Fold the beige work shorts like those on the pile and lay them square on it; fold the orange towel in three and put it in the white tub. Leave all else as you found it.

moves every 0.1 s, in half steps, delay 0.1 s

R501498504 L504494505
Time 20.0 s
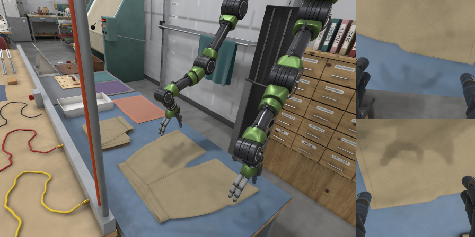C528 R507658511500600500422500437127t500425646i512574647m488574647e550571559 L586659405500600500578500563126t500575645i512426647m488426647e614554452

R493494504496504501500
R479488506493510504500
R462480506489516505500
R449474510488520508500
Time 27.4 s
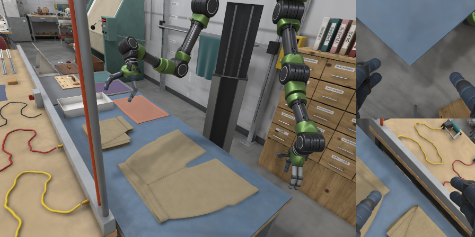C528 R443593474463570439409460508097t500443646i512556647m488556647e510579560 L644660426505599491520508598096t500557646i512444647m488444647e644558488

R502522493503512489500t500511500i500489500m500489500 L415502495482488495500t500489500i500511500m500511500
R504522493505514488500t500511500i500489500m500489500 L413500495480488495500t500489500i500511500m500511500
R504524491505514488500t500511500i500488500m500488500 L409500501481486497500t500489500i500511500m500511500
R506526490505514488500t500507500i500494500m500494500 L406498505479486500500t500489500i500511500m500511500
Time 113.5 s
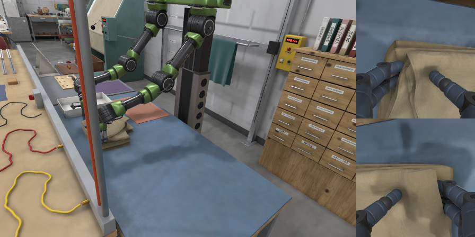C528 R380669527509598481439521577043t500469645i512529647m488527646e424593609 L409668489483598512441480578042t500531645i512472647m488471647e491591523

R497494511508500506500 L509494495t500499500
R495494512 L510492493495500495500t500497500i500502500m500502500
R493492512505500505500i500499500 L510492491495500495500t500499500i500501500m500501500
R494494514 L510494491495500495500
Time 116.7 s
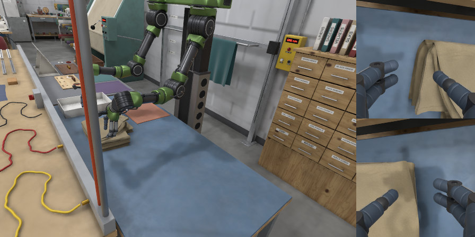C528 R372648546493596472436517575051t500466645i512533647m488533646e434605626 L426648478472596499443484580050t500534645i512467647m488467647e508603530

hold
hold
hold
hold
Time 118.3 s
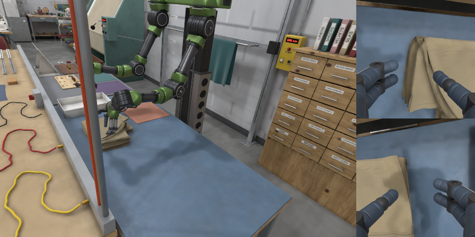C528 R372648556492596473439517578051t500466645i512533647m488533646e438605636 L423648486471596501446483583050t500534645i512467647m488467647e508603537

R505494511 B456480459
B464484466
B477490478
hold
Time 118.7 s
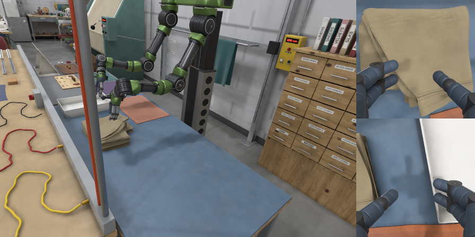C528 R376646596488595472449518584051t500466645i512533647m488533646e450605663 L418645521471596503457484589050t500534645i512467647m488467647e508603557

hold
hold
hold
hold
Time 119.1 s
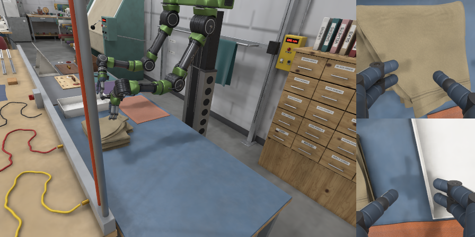C528 R376648597488596473450517585051t500466645i512533647m488533646e451605666 L416648520471596504458483589050t500534645i512467647m488467647e507603558

hold
hold
hold
hold
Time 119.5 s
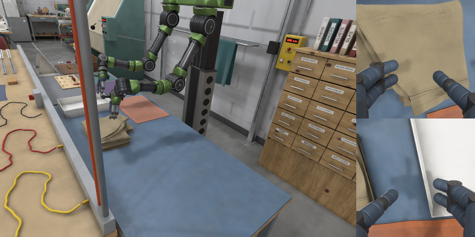C528 R377647599488595473450518585051t500466645i512533647m488533646e452605666 L417646523471596504458484589050t500534645i512467647m488467647e508603559

hold
hold
hold
hold
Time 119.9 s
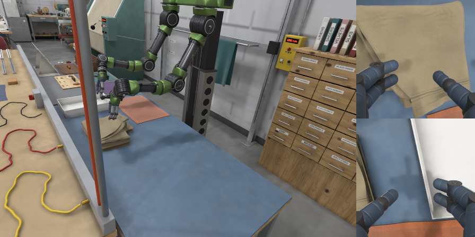C528 R376647598488596473450518585051t500466645i512533647m488533646e451605666 L417647522471596504458484589050t500534645i512467647m488467647e507603559

B496495493
B488486477
B478476460
B473471451
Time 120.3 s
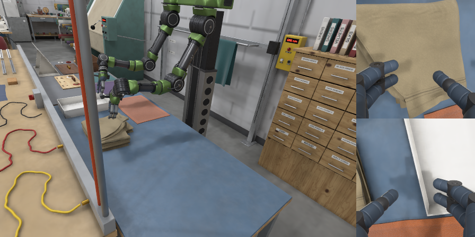C528 R375647604487596474453517586051t500466645i512533647m488533646e453605672 L414648527471596505461483590050t500534645i512467647m488467647e506603563

B474471452
B481478464
B491490483
hold
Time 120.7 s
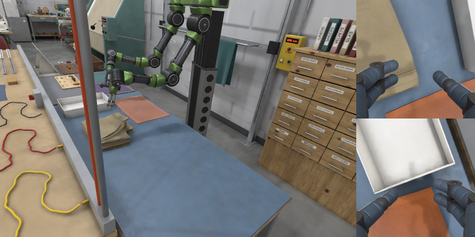C528 R376647646484595474465519592051t500466645i512533647m488533646e461605698 L404646564472596508473485595050t500534645i512467647m488467647e499603583

hold
hold
hold
hold
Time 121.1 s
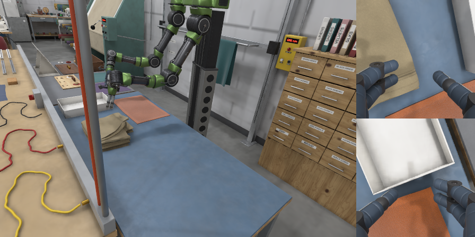C528 R375647642484596476465517592051t500466645i512533647m488533646e461605698 L402648560472596509473483595050t500534645i512467647m488467647e498603583

hold
hold
hold
hold
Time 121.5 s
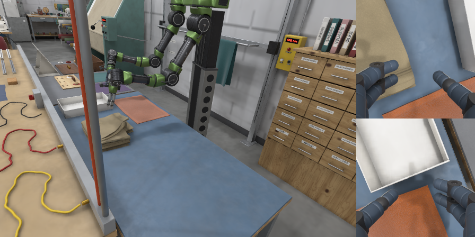C528 R376647645484595475465518592051t500466645i512533647m488533646e462605699 L403646563472596508474484595050t500534645i512467647m488467647e498603584

hold
hold
hold
R519500486502498499500t500502500i500498500m500498500 L511500503499498498500t500498500i500502500m500502500
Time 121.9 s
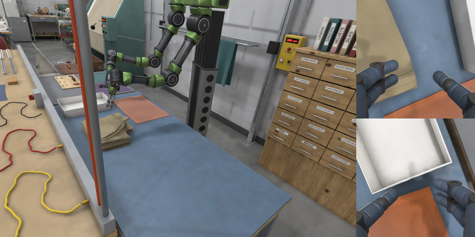C528 R375647644484596476465518592051t500466645i512533647m488533646e461605698 L403647562472596509474484595050t500534645i512467647m488467647e498603583

R533504464503496497500t500503500 L517504501499496496500t500497500i500503500m500503500
R553508444505494495500t500502500i500498500 L525506499499494496500t500498500i500502500m500502500
R564510432505494495500t500504500i500497500m500497500 L531508500499494496500
R576512429507494494500t500499500i500499500m500499500 L535510501498492494500
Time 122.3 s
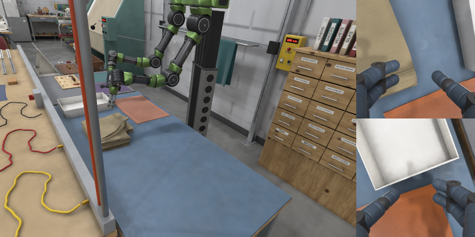C528 R379648640485596477464517592047t500468645i512532647m488532646e463605697 L405647562473596508472484595046t500532645i512469647m488469647e500604584

R585512426507492494500t500499500 L540510501500492492500
R593512424507490494500 L542510503500492492500
R601514422507490494500 L545510504500490492500
R609514422509490493500 L547512506498490492500
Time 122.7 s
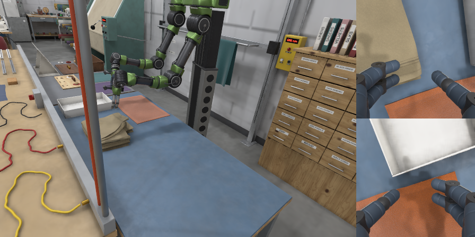C528 R392650628489597480461514591046t500468645i512531647m488531646e469607694 L411649562477597507467486593046t500532645i512469647m488469647e504606586

R616514424509490493500 L549514505498490492500
R623514428509490493500 L551514504497490490500
R628516431507490494500 L554514506499488490500
R632516436507490496500 L554514506499488490500
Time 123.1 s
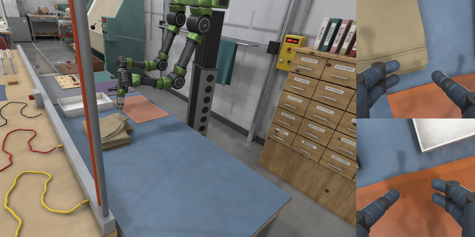C528 R410652616494599485456511589046t500468645i512531647m488531646e476609691 L418652563481598504462488592046t500532645i512469647m488469647e510609589

R636518443509490495500 L556516507499488490500
R637516449509490495500 L556518507499488490500
R640518457507488496500 L557518509497488490500
R639518463507488496500 L555520510498488492500
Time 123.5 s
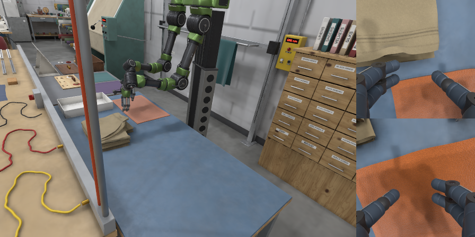C528 R432655606497599489452508587046t500468645i512531647m488531646e484611690 L427654563486599503455491589046t500532645i512469647m488469647e516611592

R639518470507488496500 L555518510498488492500
R637518478508490498500 L555518510500488492500
R633518484506490498500 L553518510499488490500
R628518491506490498500 L551518511499488490500
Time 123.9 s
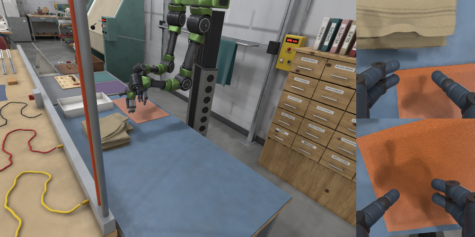C528 R454658600499600494446504584046t500468645i512531647m488531646e491612692 L436658565490600501449494586046t500532645i512469647m488469647e522613596

R621516495504490499500 L549518511498488492500
R615514501504492499500 L547518512498490492500
R609514505504492499500 L544516510498490494500
R600512508504492499500 L543514511500492494500
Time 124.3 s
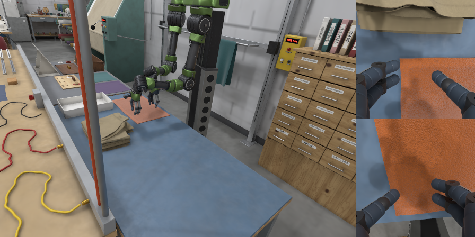C528 R474661599499600497442502581046t500468645i512531647m488531646e496613695 L444661566495600500443497582046t500532645i512469647m488469647e528614599

R592512510504492499500 L538512510498492494500
R580512511 L534512509498492494500
R570510512501494498500 L529510508498492494500
R547506512 L521506507
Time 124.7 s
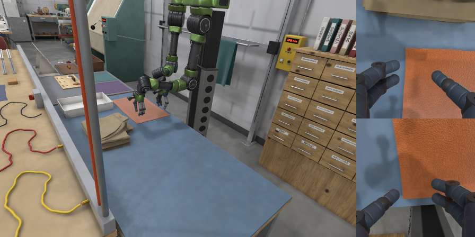C528 R489663600499600499439500579046t500468645i512531647m488531646e499614698 L450663567499600500439499579046t500532645i512469647m488469647e533615602

hold
hold
R504500501500500500500
R502500501
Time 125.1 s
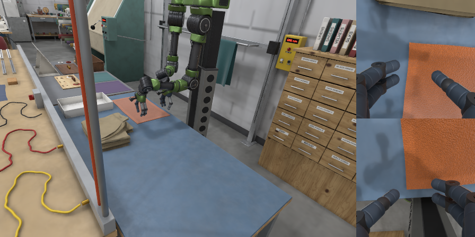C528 R495664601500600500437500578046t500468645i512531647m488531646e500614700 L453664568500600499437501578046t500532645i512469647m488469647e535615603

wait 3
L501500504
hold
hold
L501498502
hold
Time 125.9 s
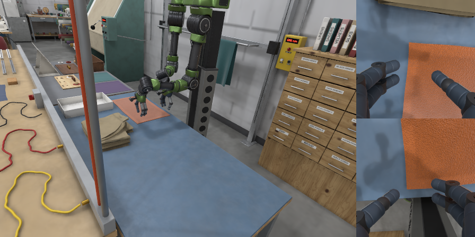C528 R495664601500600500437500578046t500468645i512531647m488531646e500614700 L453664568500600500437501578046t500532645i512469647m488469647e535615604

hold
R498512501501500502500 L499512502
R498526501502502501500 L498526501501502502500
R496536501503502503500 L498536501
R496538501 L498538501
R496536499 L498536501
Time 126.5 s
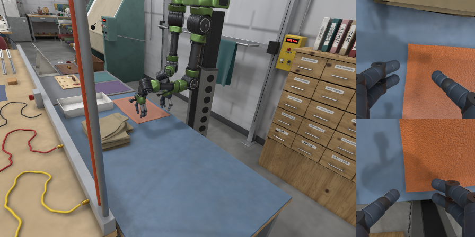C528 R495668601499600501438499578046t500468645i512531647m488531646e500614699 L452668568500600500438500578046t500532645i512469647m488469647e534615603

R496534501502500501500 L498534501500502500500
R498532501502502501500 L498530501
R498530501 L501528502
R499526502 L501524502
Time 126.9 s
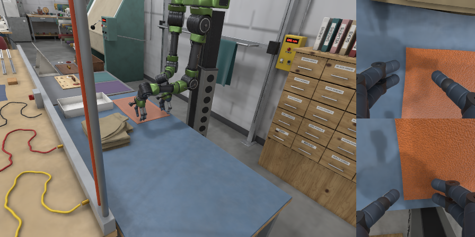C528 R494673601498600502438497578046t500468645i512531647m488531646e500614698 L452674568500600500438500579046t500532645i512469647m488469647e534615603

R499522502501500502500 L501522502
R501518502 L501518502
R501516502 L501516502
R501514502 L501512502
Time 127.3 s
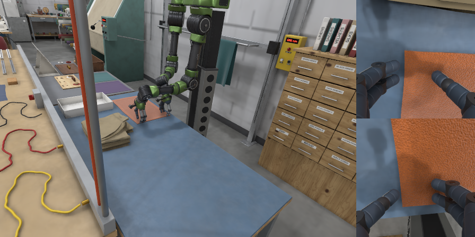C528 R494678601498600503438496579046t500468645i512531647m488531646e500614698 L452678568500600500438500579046t500532645i512469647m488469647e534615603

R501510502 L501510502
R501506502
R501504502 L501504502
L502504499500500500500t500501500
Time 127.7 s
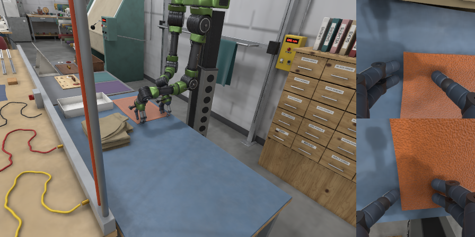C528 R494679601497600503438496579046t500468645i512531647m488531646e500614698 L451679568500600500438500579045t500531645i512469647m488469647e533615603

hold
hold
Ri500501500m500501501 Lt500501501
hold
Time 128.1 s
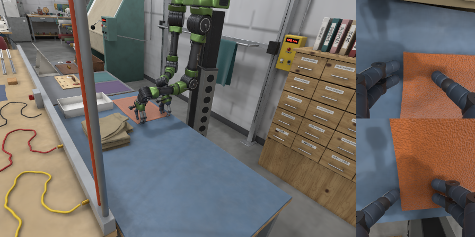C528 R494679601497600503438496579046t500468645i512531646m488531646e500614697 L452679568499600501439499579045t500532645i512469647m488469647e533615603

hold
R499504504t500505500i500496500m500495500 L499504504t500496500i500505500m500505500
Lt500495500
R498504507i500495500 L498504507t500495500i500505500m500505500
R496504509t500505500i500496500m500495500 L498504507t500495500i500505500m500505500
Rt500505500i500496500m500495500 L498504507i500505500m500505500
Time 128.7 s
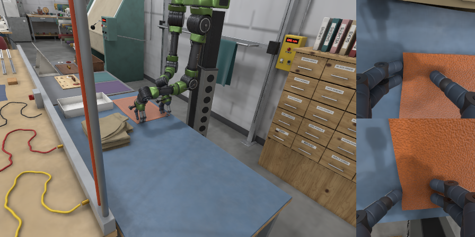C528 R493679601497600503438496579039t500472645i512528646m488528646e500614698 L451679568499600501439499579038t500529645i512473647m488474647e533615603

R496502509i500496500m500495500 L498504507t500496500i500505500m500505500
R496502509t500505500i500496500m500496500 L497504505t500496500i500505500m500505500
Rt500505500i500496500m500496500 L497504505t500496501i500505500m500505500
R496504507i500496500m500496500 L498504507t500496501i500505500m500505500
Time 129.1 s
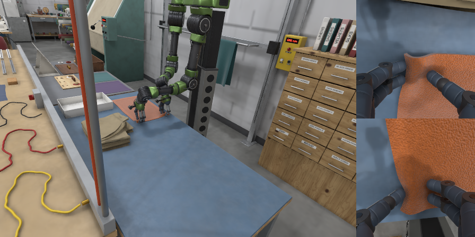C528 R492679602497600503438496579030t500477645i512523646m488523646e500614699 L450679569499600501439499579028t500524645i512479647m488479647e533615603

R496504507t500505500i500496500m500496500 L498504507t500496501i500505500m500505500
R496502509t500505500 L500504506t500496500i500505500m500505500
Ri500497501m500497501 L500504506t500495500i500505500m500505500
R498502507t500505500i500497501m500497501 L500504506t500495500i500505500m500505500
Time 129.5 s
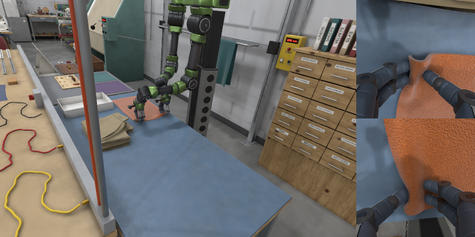C528 R492679603497600503438496579019t500483645i512519646m488519646e500614699 L449679570499600501439499579018t500519645i512484647m488484647e533615603

R498502507t500505500i500497501m500497501 L498504507i500505500m500506500
R496504509t500505500i500496500m500496500 L498504507t500496500i500505500m500506500
Rt500505500i500496500m500496500 Lt500496501i500506500m500506500
R498504507t500505500i500496500m500496500 L499504504t500496500i500506499m500506499
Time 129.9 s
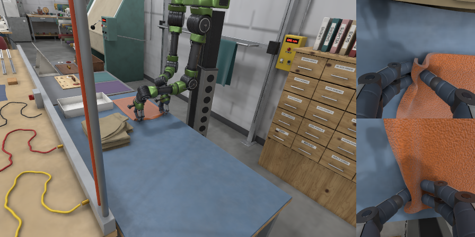C528 R491679604497600503438496579010t500488645i512515646m488514646e500614700 L449679571499600501438499579008t500514645i512490647m488490647e533615603

Rt500505500i500496501 Lt500498500i500506499m500507499
Rt500506500m500496501 Lt500501500i500506500m500503499
Rt500502499i500495500 Li500506500
Ri500499500m500495500 Lt500499499i500504499m500504498
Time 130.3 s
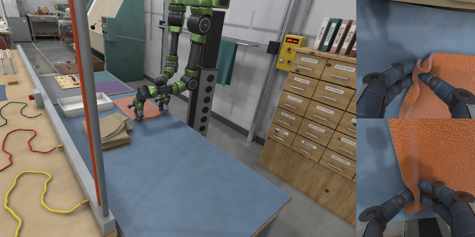C528 R491679605497600503438496579005t500491647i512512647m488512647e500614701 L448679572499600500439499579004t500514646i512493647m488491648e533615602

Rt500504498i500498499m500498499 Lt500490496i500508496m500510496
Rt500514495i500492497m500492497 Lt500481492i500514492m500517493
Rt500522489i500485493m500486493 Lt500475487i500519489m500521490
Rt500527485i500480491m500481491 Lm500520490
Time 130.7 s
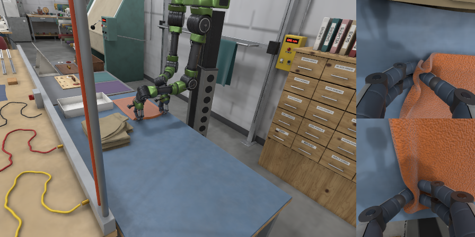C528 R491679605497600503438496579003t500491646i512511647m488511647e500614701 L448679572499600500439499579002t500514645i512495647m488493647e532615603

Rt500525485
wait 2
R501496504498500499500 L503494503498500499500
R500486506497500497500 L501486504497500497500
R498478509495500495500 L498476507495500497500
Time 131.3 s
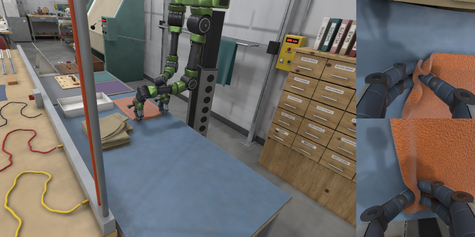C528 R490679605497600502438497579000t500493646i512511646m488510646e500614701 L448679572500600500439500579001t500513645i512496647m488494647e533615603

R496470509495500495500 L496470509495500497500
R495466512495500495500 L493466512495500495500
R494464514493500496500 L492464515495500495500
R490464517492500494500 L490464517493500496500
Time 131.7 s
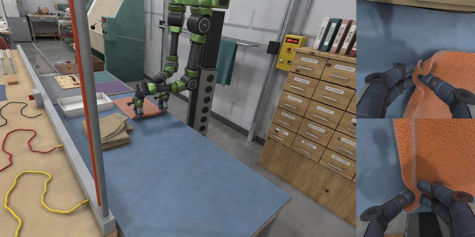C528 R490675606500600500438500579000t500493646i512511646m488510646e500615703 L448675573502600497439503579001t500513645i512495647m488494647e533615603

R489464520492500494500 L488464518493500496500
R487464520492500494500 L486462523492500494500
R484464525492500494500 L484462525492500494500
R483464528492500494500 L481462528492500494500
